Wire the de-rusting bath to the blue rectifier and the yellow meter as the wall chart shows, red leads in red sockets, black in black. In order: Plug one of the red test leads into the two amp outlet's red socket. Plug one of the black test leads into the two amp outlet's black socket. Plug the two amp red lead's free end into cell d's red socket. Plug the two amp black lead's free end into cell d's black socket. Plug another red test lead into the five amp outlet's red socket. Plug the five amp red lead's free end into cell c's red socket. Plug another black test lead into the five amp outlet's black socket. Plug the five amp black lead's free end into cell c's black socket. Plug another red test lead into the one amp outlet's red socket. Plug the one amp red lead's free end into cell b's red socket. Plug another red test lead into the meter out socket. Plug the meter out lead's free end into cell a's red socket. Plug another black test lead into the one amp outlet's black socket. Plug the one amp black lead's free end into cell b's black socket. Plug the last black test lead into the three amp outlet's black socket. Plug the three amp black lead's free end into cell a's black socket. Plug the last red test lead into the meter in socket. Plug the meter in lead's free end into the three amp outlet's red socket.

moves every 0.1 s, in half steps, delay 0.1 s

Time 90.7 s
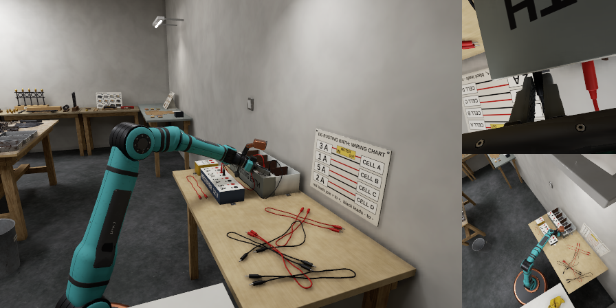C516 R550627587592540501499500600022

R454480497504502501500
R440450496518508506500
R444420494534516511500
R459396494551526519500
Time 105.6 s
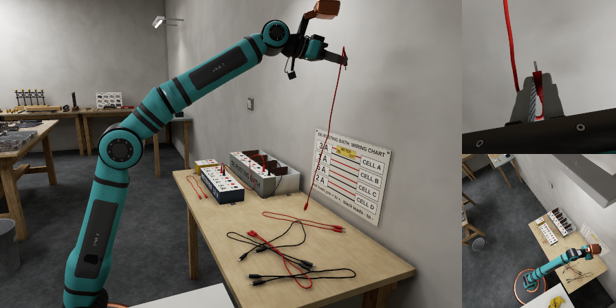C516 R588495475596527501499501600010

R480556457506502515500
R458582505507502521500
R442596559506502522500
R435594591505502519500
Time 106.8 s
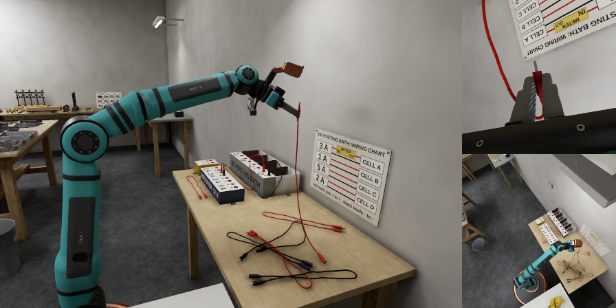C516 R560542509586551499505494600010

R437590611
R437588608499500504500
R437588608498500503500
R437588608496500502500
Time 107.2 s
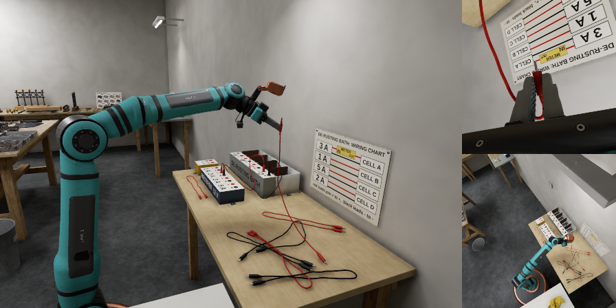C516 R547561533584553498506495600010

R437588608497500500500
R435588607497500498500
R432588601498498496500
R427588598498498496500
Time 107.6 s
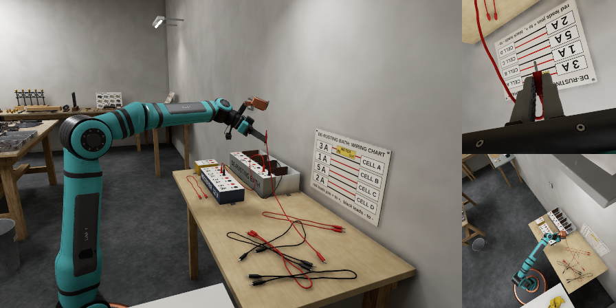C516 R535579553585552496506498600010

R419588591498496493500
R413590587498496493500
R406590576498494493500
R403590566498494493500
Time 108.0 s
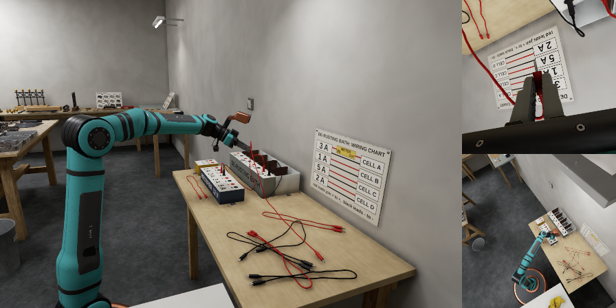C516 R519596570588548498503499600010

R411596555498494493500
R426600544499494494500
R454604527500496497500
R475598513
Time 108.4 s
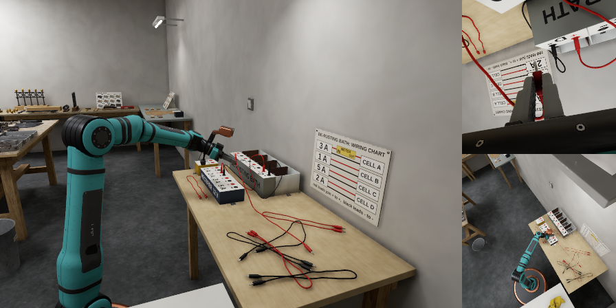C516 R506612579590544500500500600010

R490582503500498500500
R496560499
R498532496
R500512497
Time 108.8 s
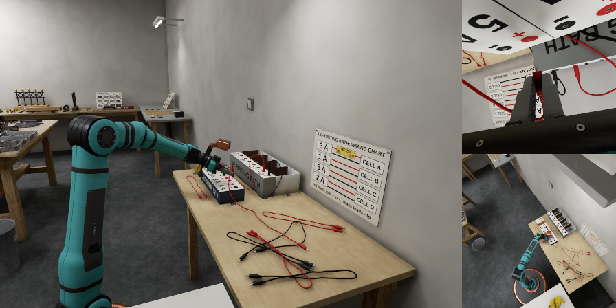C516 R504627580590544501499500600010

hold
hold
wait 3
R502496494
hold
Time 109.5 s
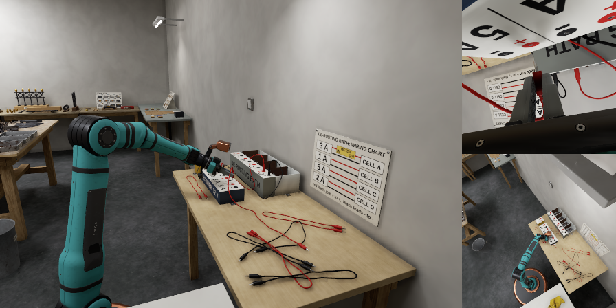C516 R504628580590544501499500600010

hold
hold
R498506499
R496516499502500501500
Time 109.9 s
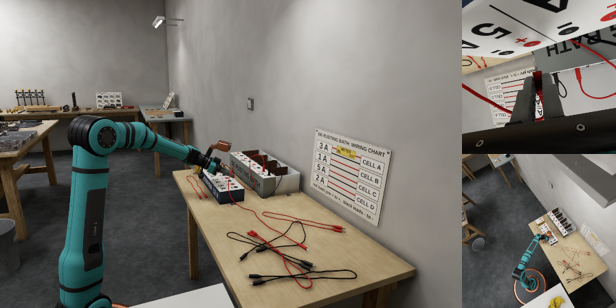C516 R504628580590544501499500600010

R496520499
R498516499
R501512498
R501510498
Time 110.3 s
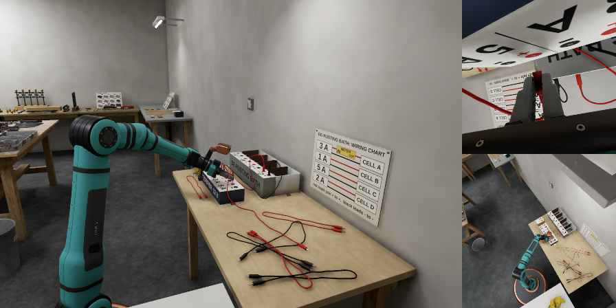C516 R504632580590544501499499600010

R500510497
R500508497
hold
R500500497
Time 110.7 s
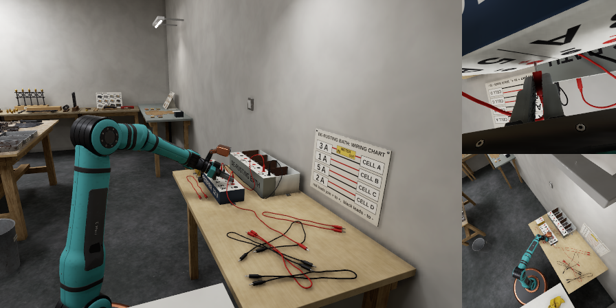C516 R504634580590544501499499600010

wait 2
R500504497
R500512497
R500520497
R500522497
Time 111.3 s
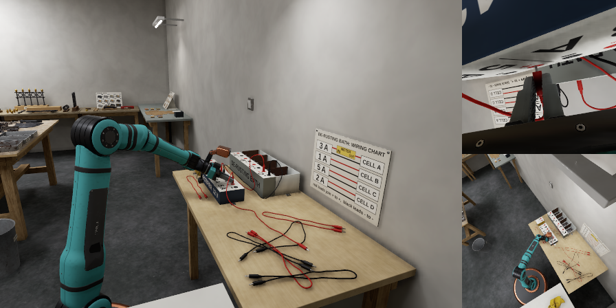C516 R504635580590544501499499600010

R500520497499500502500
R500516497
hold
hold
R500508497
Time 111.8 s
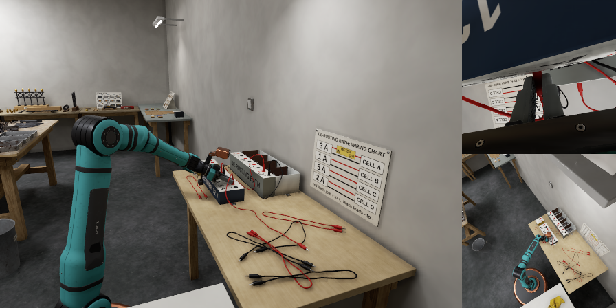C516 R504637580591542501499500600010

R500500497
R501496496
R500494497
hold
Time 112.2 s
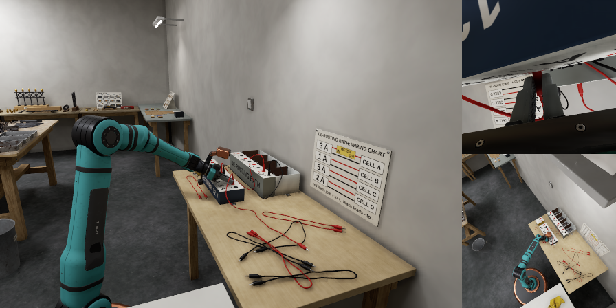C516 R504637580590544501499500600010

R500494497
hold
hold
R500496497501500498514
R495496496
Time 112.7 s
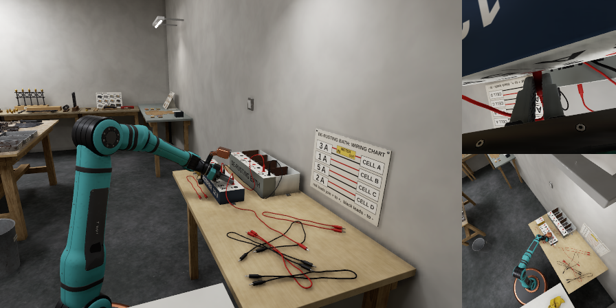C516 R504637580590545501499500600016

R475492496500500500500
R454482497497500500500
R443450499487494500500
R446418498474486500500
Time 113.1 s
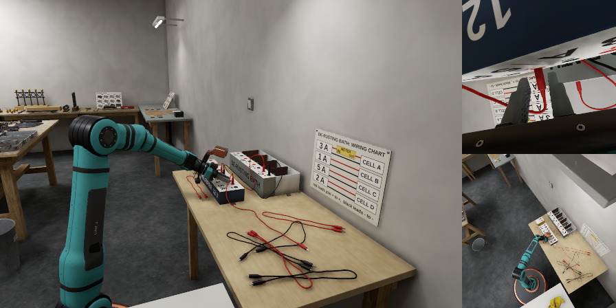C516 R499635580590544501499501600024

R461388492459478504500
R479376484449472506500
R506392466439470511500
R530422442432472513500
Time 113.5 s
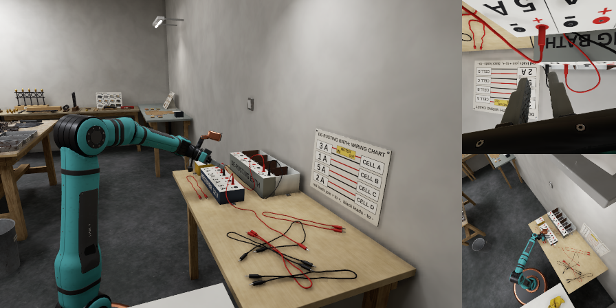C516 R493613577588548501481533593024

R552464416428474518500
R568494396427478522500
R578514383428480528500
R582522379430478532500
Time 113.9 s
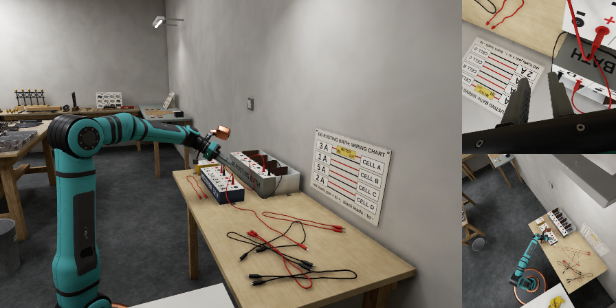C516 R502609563582556491464563569024

R584526378432476536500
R584528375437474539500
R584528375440472542500
R584528375444470545500
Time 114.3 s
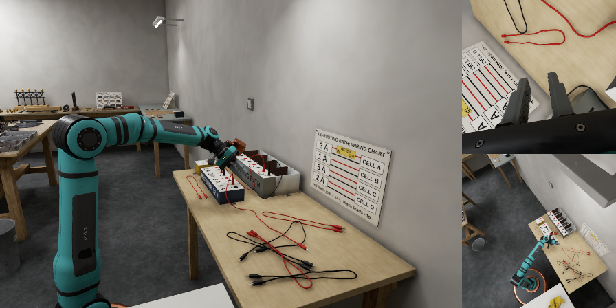C516 R520615537568569475436573525024

R583528377449468546500
R583528380455464548500
R583526380461462551500
R583526380465460551500
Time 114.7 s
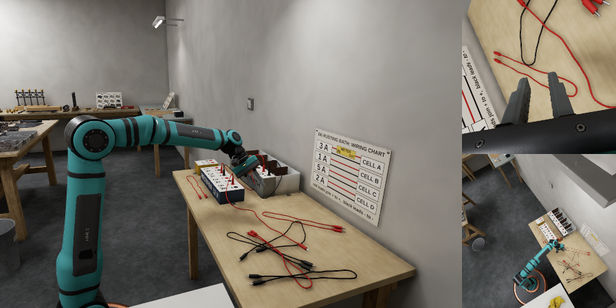C516 R534620517554577466417555492024

R582526381470458552500
R581526383474454550497
R580532387480454548500
R577540395485458542500
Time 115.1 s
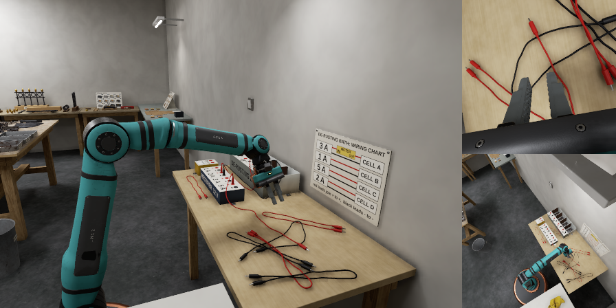C516 R552627493534587464412517456021

R564554411491466531500
R550564430494476521500
R531558453497488510500
R519546472
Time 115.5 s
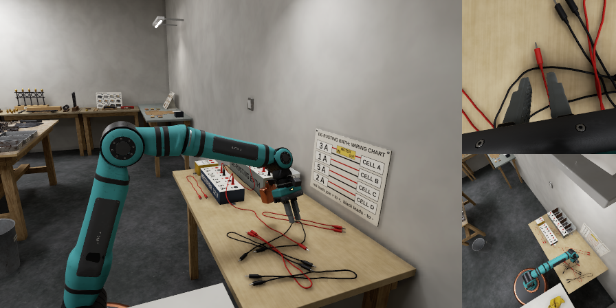C516 R562638478526590466419500441021

R507526488
R501510496
hold
R497496500
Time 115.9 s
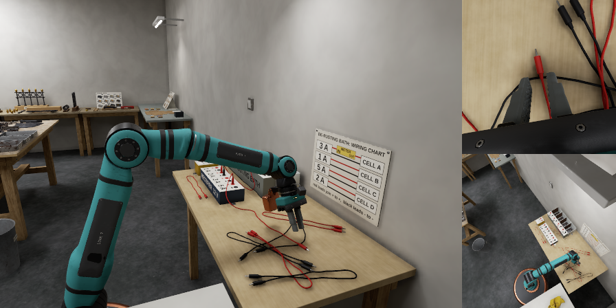C516 R563642477525590465419500441021

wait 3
R496496502
hold
R496498502
R498498503
hold
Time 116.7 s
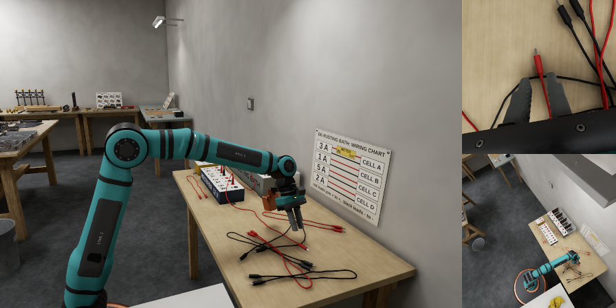C516 R563642477526590465419500441021

hold
hold
R505518491500498500500
R512540481
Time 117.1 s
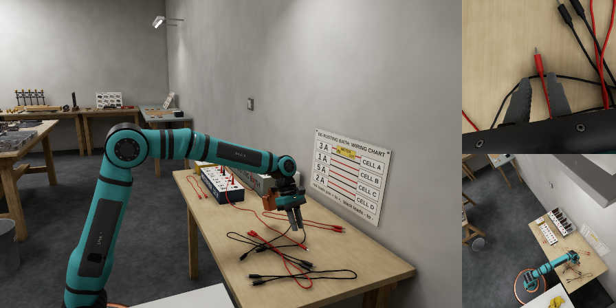C516 R563642477526590465419500441021

R517556475
R516556477498500499500
R513548480
R509538485
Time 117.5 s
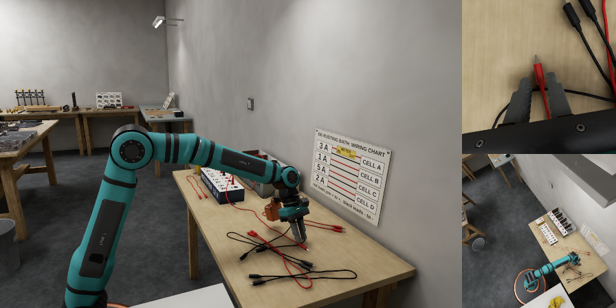C516 R567653472526590465420500441021

R506522489
hold
hold
R497496500500500500479
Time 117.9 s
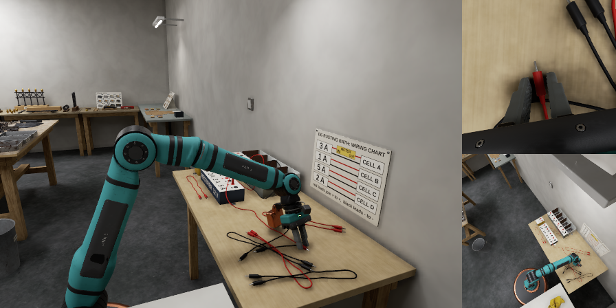C516 R568656471526590465420500441021

hold
hold
hold
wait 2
R496472505501500498500
